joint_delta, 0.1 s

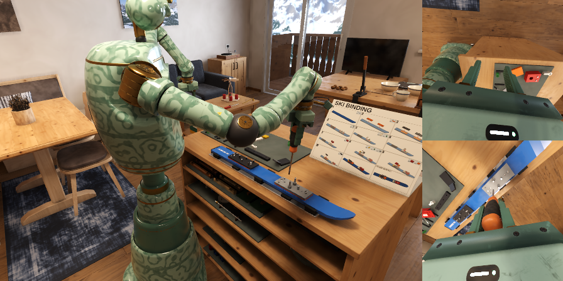R joints 66 27 -47 76 118 -142 -88, 540 -217 245, -4 6 -100, -1 -100 -6, 30. L joints 12 122 -57 123 111 -41 -51, 211 518 184, 1 -2 -100, 94 34 0, 50. Torso joints 439. Base. Camera 141 -987 653, 11 89 -44, 99 -15 -4

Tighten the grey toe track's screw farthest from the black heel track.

R504505523460451494241491 L500504497499497501498500 T499
